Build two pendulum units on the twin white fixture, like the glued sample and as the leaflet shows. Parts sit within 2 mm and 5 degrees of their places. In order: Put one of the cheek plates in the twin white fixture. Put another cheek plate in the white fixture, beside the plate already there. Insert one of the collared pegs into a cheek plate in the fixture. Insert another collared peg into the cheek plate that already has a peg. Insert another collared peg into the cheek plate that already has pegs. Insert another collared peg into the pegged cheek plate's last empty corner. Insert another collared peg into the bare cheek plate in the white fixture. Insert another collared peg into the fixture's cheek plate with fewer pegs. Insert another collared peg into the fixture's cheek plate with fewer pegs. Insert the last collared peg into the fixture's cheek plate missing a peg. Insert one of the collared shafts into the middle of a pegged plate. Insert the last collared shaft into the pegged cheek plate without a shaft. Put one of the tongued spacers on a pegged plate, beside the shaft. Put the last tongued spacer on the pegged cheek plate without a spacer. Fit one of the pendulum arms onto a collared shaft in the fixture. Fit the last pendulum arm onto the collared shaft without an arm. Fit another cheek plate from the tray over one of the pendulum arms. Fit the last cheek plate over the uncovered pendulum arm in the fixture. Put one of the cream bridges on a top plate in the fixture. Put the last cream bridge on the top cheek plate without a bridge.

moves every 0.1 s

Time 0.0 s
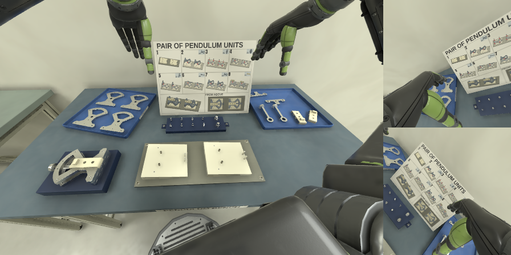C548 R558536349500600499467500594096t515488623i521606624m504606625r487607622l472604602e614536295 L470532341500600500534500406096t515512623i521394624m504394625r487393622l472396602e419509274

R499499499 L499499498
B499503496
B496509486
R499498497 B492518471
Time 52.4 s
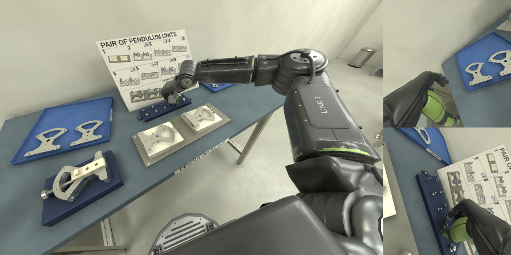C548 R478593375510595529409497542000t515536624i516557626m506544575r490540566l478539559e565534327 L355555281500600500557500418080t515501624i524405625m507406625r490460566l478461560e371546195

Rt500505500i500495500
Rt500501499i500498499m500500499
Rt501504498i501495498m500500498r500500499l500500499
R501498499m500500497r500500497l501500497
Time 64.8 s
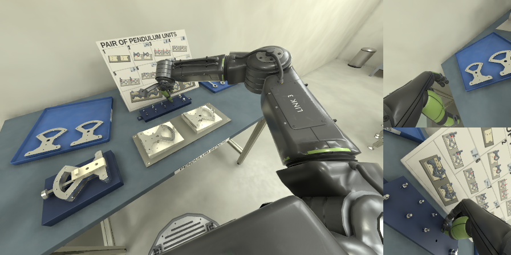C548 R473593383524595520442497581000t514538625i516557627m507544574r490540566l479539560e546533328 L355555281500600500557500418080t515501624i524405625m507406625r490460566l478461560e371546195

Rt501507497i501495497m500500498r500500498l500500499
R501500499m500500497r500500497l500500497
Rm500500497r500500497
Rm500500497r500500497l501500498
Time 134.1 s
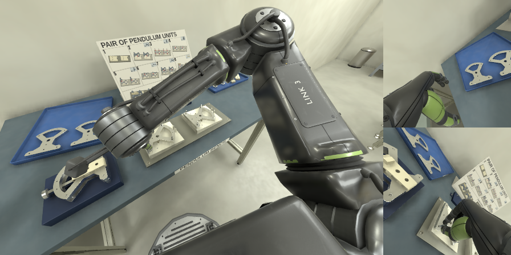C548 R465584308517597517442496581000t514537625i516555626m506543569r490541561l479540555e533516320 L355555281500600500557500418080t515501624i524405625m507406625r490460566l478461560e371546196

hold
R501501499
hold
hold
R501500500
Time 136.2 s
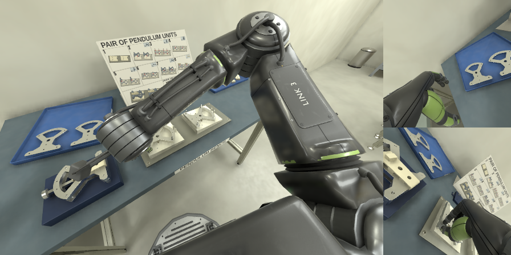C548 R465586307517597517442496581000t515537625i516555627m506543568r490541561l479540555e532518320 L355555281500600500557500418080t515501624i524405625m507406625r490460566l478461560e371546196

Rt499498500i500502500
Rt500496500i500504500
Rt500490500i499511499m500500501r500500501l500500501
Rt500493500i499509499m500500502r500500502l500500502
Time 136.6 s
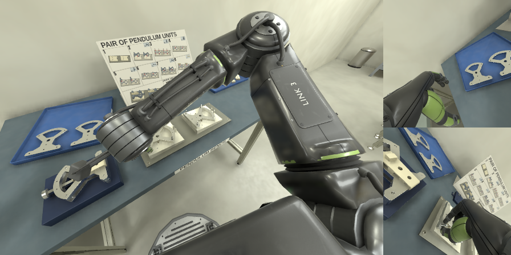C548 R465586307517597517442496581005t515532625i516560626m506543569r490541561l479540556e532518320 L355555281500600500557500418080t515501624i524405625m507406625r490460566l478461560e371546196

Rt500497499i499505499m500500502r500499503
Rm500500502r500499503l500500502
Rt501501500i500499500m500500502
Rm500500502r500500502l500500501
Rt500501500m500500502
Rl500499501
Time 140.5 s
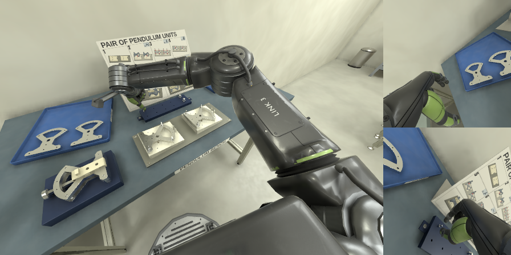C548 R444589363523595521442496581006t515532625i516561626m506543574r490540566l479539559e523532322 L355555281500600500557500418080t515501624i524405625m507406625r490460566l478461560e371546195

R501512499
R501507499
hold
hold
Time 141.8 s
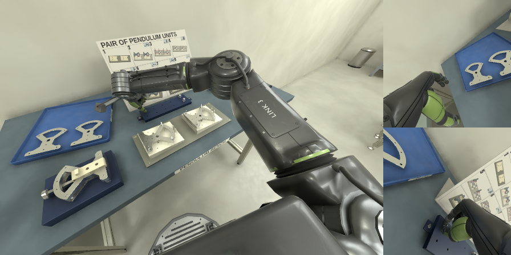C548 R444593363524595521442496581000t514537625i516555626m506543572r490540564l478539558e523534323 L355555281500600500557500418080t515501624i524405625m507406625r490460566l478461560e371546196

R501499500m500500497r500501498l501501498
R501498500
R501495500t501505499m500500498r500501498l500501499
R502491499
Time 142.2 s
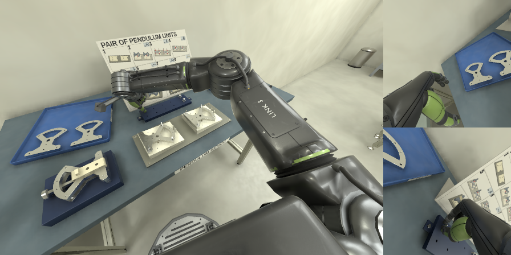C548 R444592363524595521442496581000t515537625i516555626m506543569r490541562l479540556e523533323 L355555281500600500557500418080t515501624i524405625m507406625r490460566l478461560e371546195

R502488499
R501486499
R499485498e496491496
R499485490
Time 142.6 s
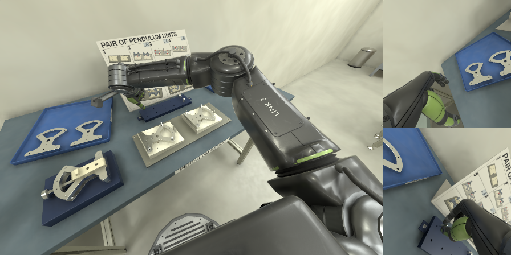C548 R444587363523595521442496581000t515537625i516555626m506543568r490541561l479540555e523530322 L355555281500600500557500418080t515501624i524405625m507406625r490460566l478461560e371546195

R502486479499500501500
R508487466
R512489454498500502500e513483499
R515491447498500503500e513483498
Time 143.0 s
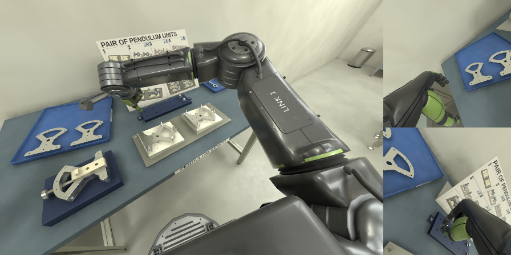C548 R446582349522596520442496581000t515537625i516555626m506543568r490541561l479540555e527524321 L355555281500600500557500418080t515501624i524405625m507406625r490460566l478461560e371546195

R515492446497500503500e510485497
R514494451497500502500
R512496459498501501500
R509501471498501501500
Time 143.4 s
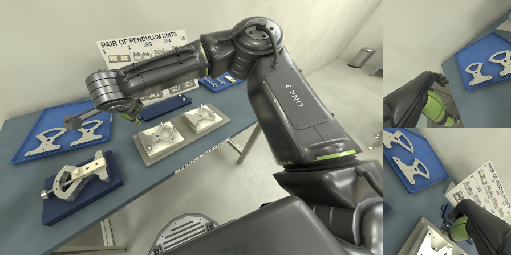C548 R452580329518597518442496582000t515537625i516555626m506543568r490541561l479540555e531519321 L355555281500600500557500418080t515501624i524405625m507406625r490460566l478461560e371546196

R506505484
R505506493
hold
hold
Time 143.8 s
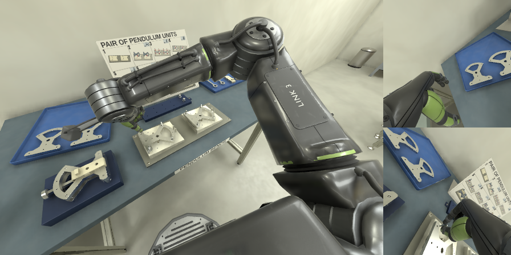C548 R453582324517597516443497582000t515537625i516555626m506543568r490541561l479540555e531519321 L355555281500600500557500418080t515501624i524405625m507406625r490460566l478461560e371546196

hold
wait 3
R501500500
R501502500
R500503500
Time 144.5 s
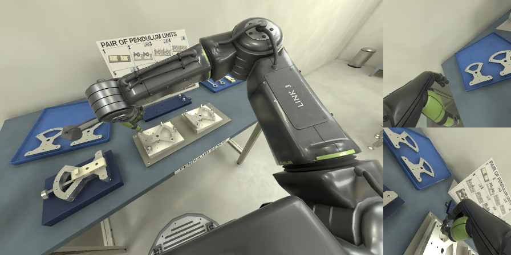C548 R453582325518597516443497582000t515537625i516555626m506543568r490541561l479540555e531520321 L355555281500600500557500418080t515501624i524405625m507406625r490460566l478461560e371546196

R500504500
R501503501t499505498
R502502500
hold
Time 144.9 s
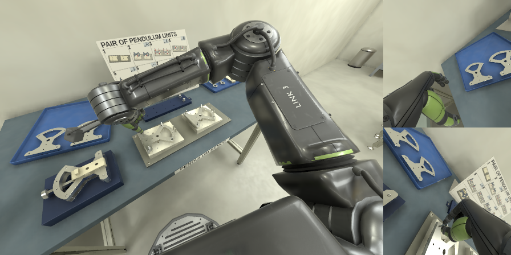C548 R453584325518597516443497582000t514537624i516555626m506543568r490541561l479540555e530521321 L355555281500600500557500418080t515501624i524405625m507406625r490460566l478461560e371546196

R501500500
R501500500
hold
R501500499
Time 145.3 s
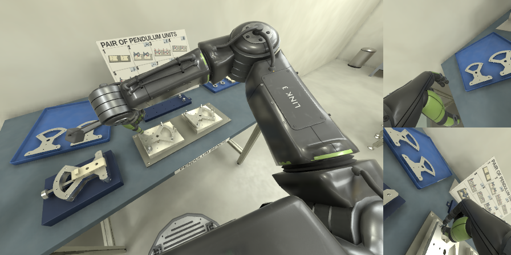C548 R453584325518597516443497582000t514537624i516555626m506543568r490541561l479540555e530521321 L355555281500600500557500418080t515501624i524405625m507406625r490460566l478461560e371546196

hold
hold
hold
R501500499t502505499
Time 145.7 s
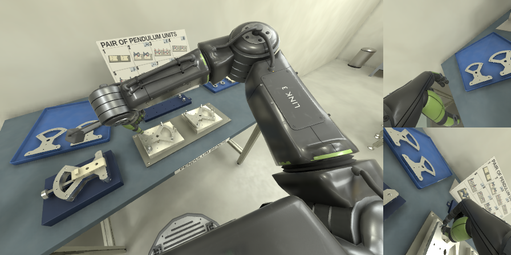C548 R453585325518597516443497582000t514537624i516555626m506543568r490541561l479540555e530521321 L355555281500600500557500418080t515501624i524405625m507406625r490460566l478461560e371546196

R501501499
hold
R501501499
R501502500
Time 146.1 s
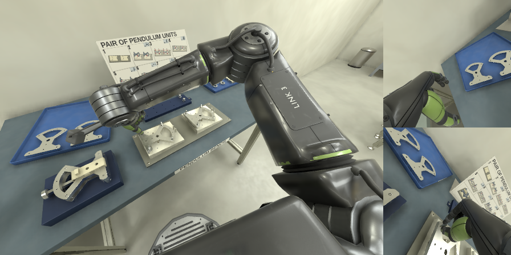C548 R453585325518597516443497582000t515537624i516555626m506543568r490541561l479540555e530522321 L355555281500600500557500418080t515501624i524405625m507406625r490460566l478461560e371546196

R502502500
hold
R501500499
hold
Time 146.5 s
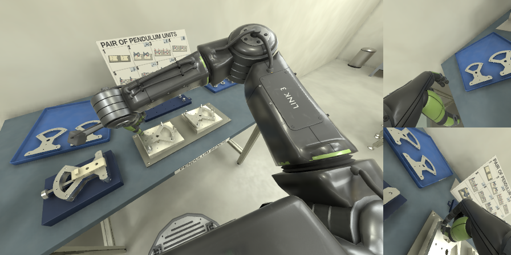C548 R453586325518597516443497582000t515537625i516555626m506543568r490541561l479540555e530522322 L355555281500600500557500418080t515501624i524405625m507406625r490460566l478461560e371546196

hold
hold
Rt500502499i500498499
Rt500501500i500500501
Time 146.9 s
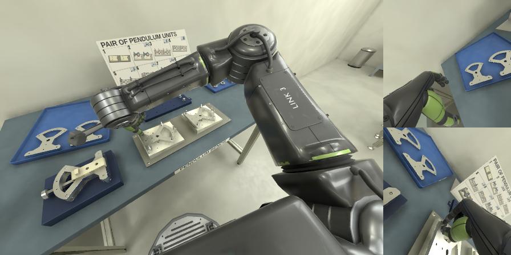C548 R453586325518597516443497582000t515536624i516555626m506543568r490541561l479540555e530522322 L355555281500600500557500418080t515501624i524405625m507406625r490460566l478461560e371546196

Rt500498500i500502500
Rt500496500i500504500
Rt500491500i499510499m500500502r500500501l500500501
Rt501494500i499508500r500500502l500499502
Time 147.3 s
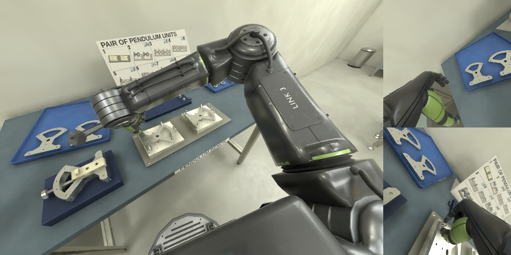C548 R453586325518597516443497582008t515530625i516562626m506543570r490541561l479540556e530522322 L355555281500600500557500418080t515501624i524405625m507406625r490460566l478461560e371546196

Rt500498500i499505500m500500502r500499503l500499503
Rt500501500i499501500m500500502r500499503
Rm500500502l500500502
Ri500499500m500500502r500500502
Rm500500502
Rm500500502
hold
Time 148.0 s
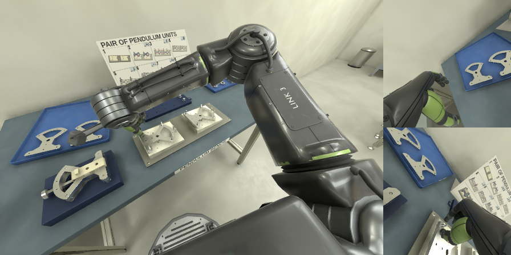C548 R453586325518597516443497582009t515530625i515564626m506543574r491540566l478539559e530522322 L355555281500600500557500418080t515501624i524405625m507406625r490460566l478461560e371546196

R501495499t501497500i500503500
R499488498
R501482500500498500500t500498500e503490497
R505480506500494500500e512489499
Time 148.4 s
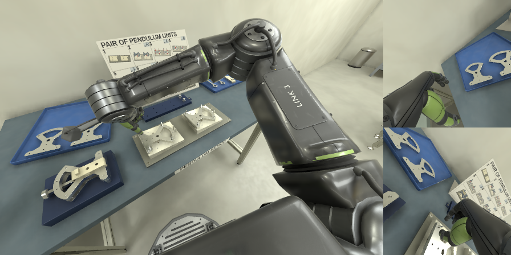C548 R453581325517597517441497580013t515527625i515566626m506543574r491540566l478539559e531520321 L355555281500600500557500418080t515501624i524405625m507406625r490460566l478461560e371546196

R512484517500489501500
R521493529500484501500
R529500539500480501500
R532503544500477501500
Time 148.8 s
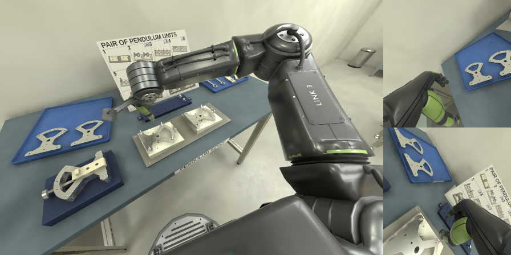C548 R462579339512597520422496563013t515527625i515566626m506543574r491540566l478539559e548522325 L355555281500600500557500418080t515501624i524405625m507406625r490460566l478461560e371546196

R532503545501476501500e554517503
R532503544502477500500
R532502544503477500500
R532503545503476500500
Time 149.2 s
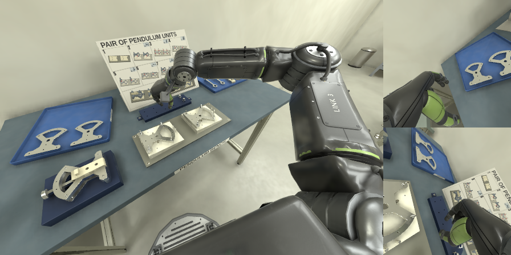C548 R474581358503597525406495532013t515527625i515566626m506543574r491540566l478539559e568530325 L355555281500600500557500418080t515501624i524405625m507406625r490460566l478461560e371546195

R533503545503476499500
R533503545504477499500
R529503541504479499500
R524505534503482499500
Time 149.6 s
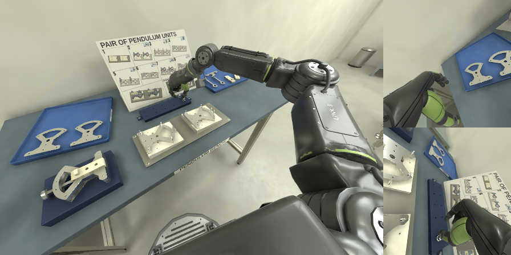C548 R487583377496596529400495501013t515527625i515566626m506543574r491540566l478539559e576540325 L355555281500600500557500418080t515501624i524405625m507406625r490460566l478461560e371546195

R517506524503486499500
R510508514502492499500
R504506507501497499500
R502503502
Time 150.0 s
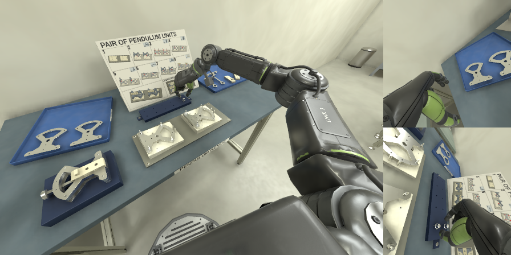C548 R490586383494595530401496490013t515527625i515566626m506543574r491540566l478539559e574545326 L355555281500600500557500418080t515501624i524405625m507406625r490460566l478461560e371546195

R501500500501500500500
hold
hold
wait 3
R501506498
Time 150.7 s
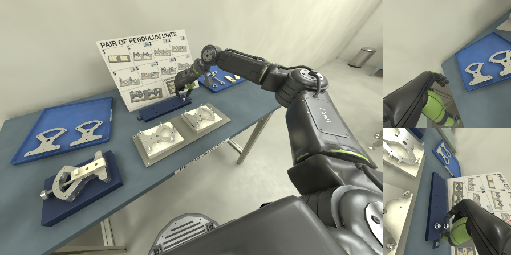C548 R490586383494595531401497490013t515527625i515566626m506543574r491540566l478539559e574545326 L355555281500600500557500418080t515501624i524405625m507406625r490460566l478461560e371546195

R502514498e503503499
R502517499
R502513499
R501508499
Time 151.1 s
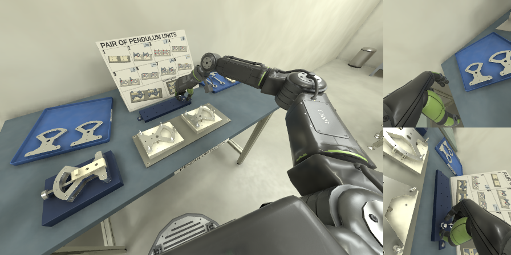C548 R490593383494595531401497490013t515527625i515566626m506543574r491540566l478539559e575547326 L355555281500600500557500418080t515501624i524405625m507406625r490460566l478461560e371546195

hold
hold
Rt500506500i500494500
hold
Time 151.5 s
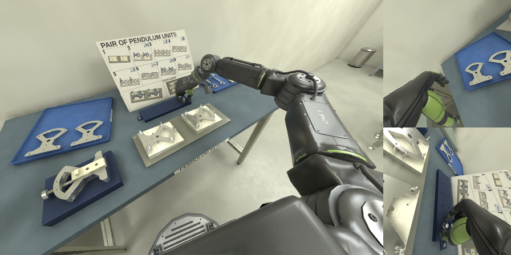C548 R490593383494595531401497490009t514530625i515563626m506543574r491540566l478539559e575547326 L355555281500600500557500418080t515501624i524405625m507406625r490460566l478461560e371546195

Rt500506500i500493500
Rt501506500i501493500
Rt501506500i501493500
Rt501505498i501495498
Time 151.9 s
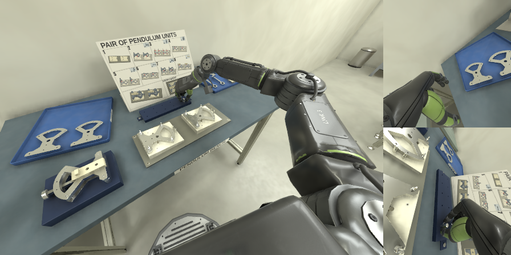C548 R490593383494595531401497490004t514533626i516559627m506543574r491540566l478539559e575547326 L355555281500600500557500418080t515501624i524405625m507406625r490460566l478461560e371546195

Rt501509497i501491496m500500497r500500497l501500498
Rt502509497
Rt502507498i501494498m500500497r500500497l501500497
Rt502508498i501493498m500500497r499500497
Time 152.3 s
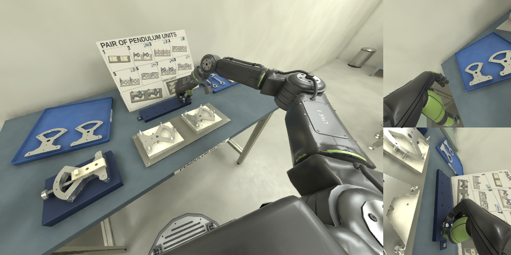C548 R490593383494595531401497490003t514533625i516558626m506543571r491540562l479540556e575547326 L355555281500600500557500418080t515501624i524405625m507406625r490460566l478461560e371546195

Rm500500497l500500498
Rm500500497r500500497l500500498
Rm500500497l500500498
R501498499
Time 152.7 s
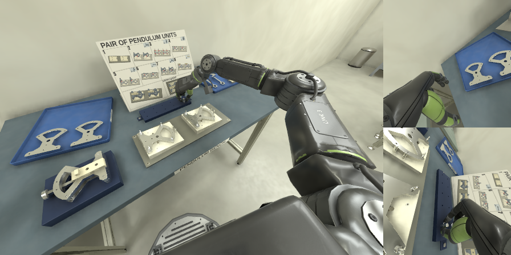C548 R490593383494595531401497490003t514533625i516558626m507544567r490540559l479540554e575547326 L355555281500600500557500418080t515501624i524405625m507406625r490460566l478461560e371546195

R501495499m500500497r500501498l500501498
R501491500
R501488500
R501487498m500501499r499502499
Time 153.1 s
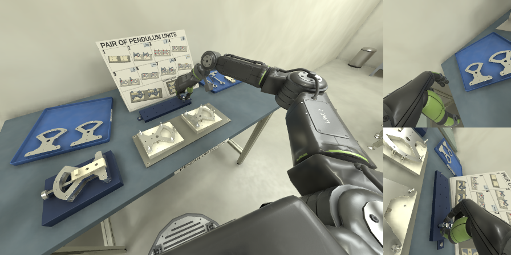C548 R490590383494595531401497490003t515533625i516558626m507544565r490541558l478541552e575546326 L355555281500600500557500418080t515501624i524405625m507406625r490460566l478461560e371546195

R502486496
R500486489
R496486479499500501500
R491489467
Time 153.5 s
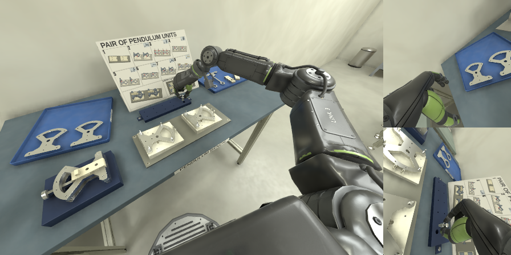C548 R489584376493595530401496490004t515533625i516558626m507545564r490542557l478541552e577544325 L355555281500600500557500418080t515501624i524405625m507406625r490460566l478461560e371546195

R486492457499500501500e510490495
R483494450499500502500e508487495
R482495446498500502500
R482495445
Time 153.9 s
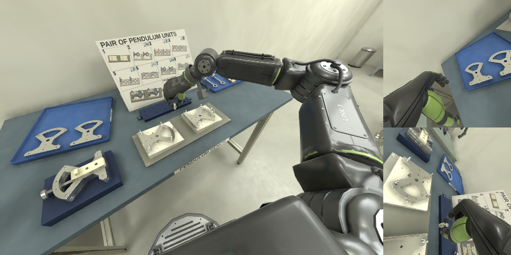C548 R481582355491595529401494491004t515533625i516558626m507545564r490542557l478541552e580538323 L355555281500600500557500418080t515501624i524405625m507406625r490460566l478461560e371546195

R481495446498500501500
R482495447498499502500
R483494448498499502500e491487501
R484496454498500502500e488487502
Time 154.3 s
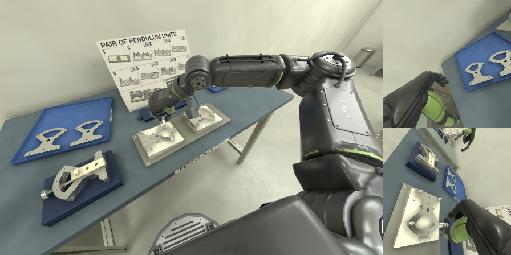C548 R473580332489596527401491490004t515533625i516558626m507545564r490542557l478541552e578534324 L355555281500600500557500418080t515501624i524405625m507406625r490460566l478461560e371546195

R487499462e487492503
R491503474499500501500e489498503
R495506487e493500502
R498506495
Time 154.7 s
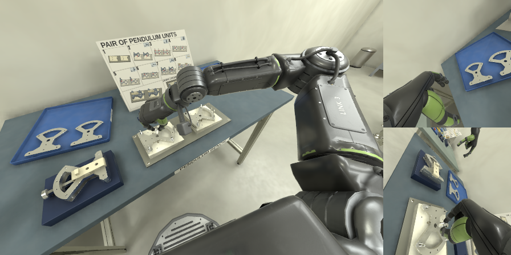C548 R469582323488596526401490491004t515533625i516558626m507545564r490542557l478541552e573532325 L355555281500600500557500418080t515501624i524405625m507406625r490460566l478461560e371546195

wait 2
R501499500
hold
Rt500508497l500501500
hold
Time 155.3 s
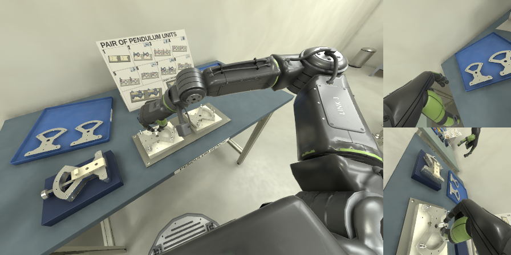C548 R469582323488596526401490490004t515533625i516558626m507545564r490542557l478541552e573532325 L355555281500600500557500418080t515501624i524405625m507406625r490460566l478461560e371546196

hold
hold
hold
R501500499
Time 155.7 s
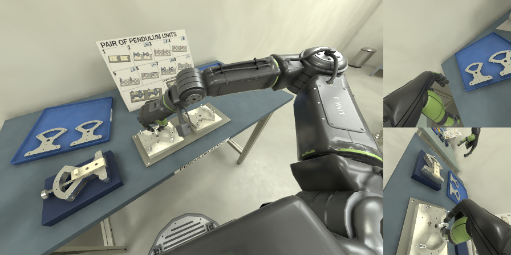C548 R469582323488596526401490490004t514533624i516558626m507545564r490543557l478542552e573532325 L355555281500600500557500418080t515501624i524405625m507406625r490460566l478461560e371546195

R501503499500500501500
R501505499
R502505499
R501504499
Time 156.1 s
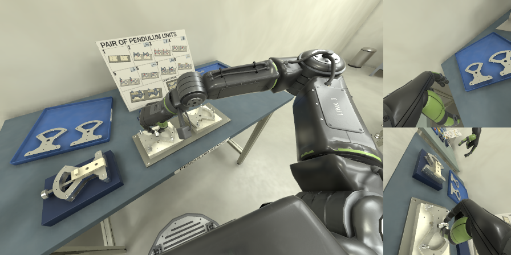C548 R469584322487596526401489490004t514533624i516558626m507545564r490543557l478542552e573533325 L355555281500600500557500418080t515501624i524405625m507406625r490460566l478461560e371546195

R501502499
R501501500
hold
R501500500
hold
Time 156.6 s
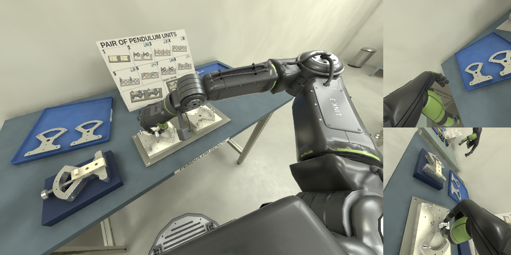C548 R469585322487596526401489490004t514533624i516558626m507545564r490543557l478542552e573534325 L355555281500600500557500418080t515501624i524405625m507406625r490460566l478461560e371546195

R501500499
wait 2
R501500500
hold
R501501499
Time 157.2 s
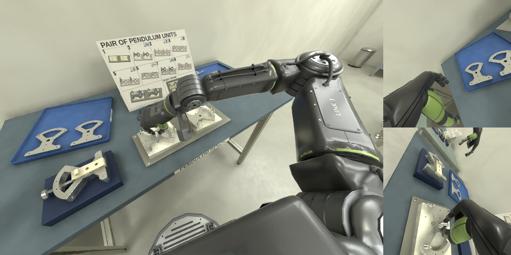C548 R469586322487596526401490490004t514533624i516558626m507545564r490543557l478542552e573534325 L355555281500600500557500418080t515501624i524405625m507406625r490460566l478461560e371546195

R501501499
R501502499
hold
R501501499
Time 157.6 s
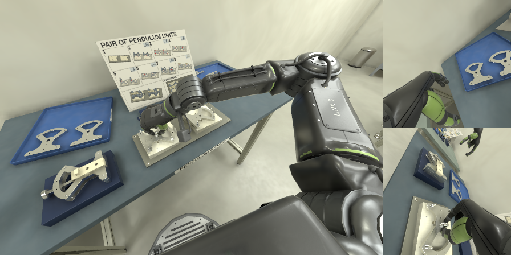C548 R468587322487596526401490490004t514533624i516558626m507545564r490543557l478542552e573535325 L355555281500600500557500418080t515501624i524405625m507406625r490460566l478461560e371546195

R501501499
hold
hold
R501499500
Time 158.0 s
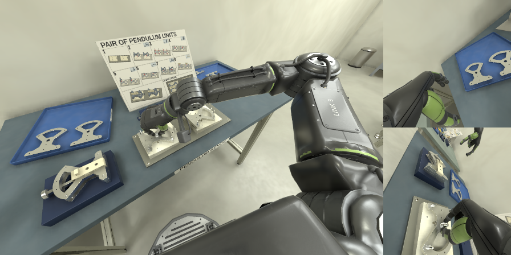C548 R468587322487596526401490490004t514533624i516558626m507545564r490543557l478542552e573535326 L355555281500600500557500418080t515501624i524405625m507406625r490460566l478461560e371546195

Rt501507499i501492497
hold
R502499500
hold
